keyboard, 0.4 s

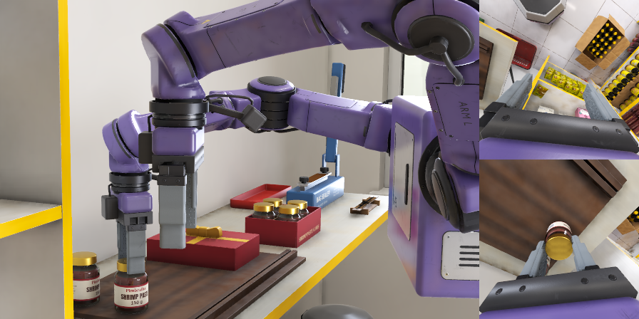R -178 358 1299, 0 100 0, 39 0 -92, 46. L -70 215 934, 0 100 0, -7 0 -100, 94. Base. Camera 1290, 0 14 99, 100 -1 0

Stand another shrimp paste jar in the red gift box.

R> r23 x10
